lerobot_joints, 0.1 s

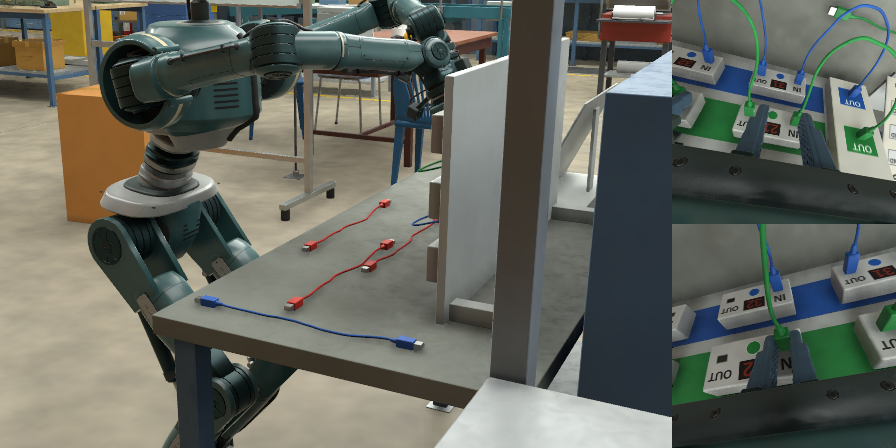R joints 105 4 -106 62 -95 69 -118, 638 5 196, 49 0 -87, 0 100 0, 15. L joints 119 37 -110 97 -93 70 -119, 565 164 243, 48 0 -88, -1 100 -1, 34. Torso joints 310. Base. Camera 1137 -1523 555, -44 85 -29, 89 46 0
{"right_j1.pos": 105.3, "right_j2.pos": 3.7, "right_j3.pos": -106.3, "right_j4.pos": 62.2, "right_j5.pos": -94.9, "right_j6.pos": 68.6, "right_j7.pos": -118.4, "right_grip.pos": 13, "left_j1.pos": 118.6, "left_j2.pos": 37.0, "left_j3.pos": -110.1, "left_j4.pos": 97.5, "left_j5.pos": -92.7, "left_j6.pos": 69.9, "left_j7.pos": -118.7, "left_grip.pos": 31, "t1.pos": 309.9, "forward.pos": 0.0, "left.pos": 0.0, "turn_left.pos": 0.0}

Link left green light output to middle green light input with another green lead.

{"right_j1.pos": 105.4, "right_j2.pos": 3.9, "right_j3.pos": -106.4, "right_j4.pos": 62.9, "right_j5.pos": -95.2, "right_j6.pos": 68.5, "right_j7.pos": -117.9, "right_grip.pos": 0, "left_j1.pos": 118.6, "left_j2.pos": 37.1, "left_j3.pos": -110.1, "left_j4.pos": 97.5, "left_j5.pos": -92.7, "left_j6.pos": 70.0, "left_j7.pos": -118.7, "left_grip.pos": 31, "t1.pos": 309.9, "forward.pos": 0.0, "left.pos": 0.0, "turn_left.pos": 0.0}
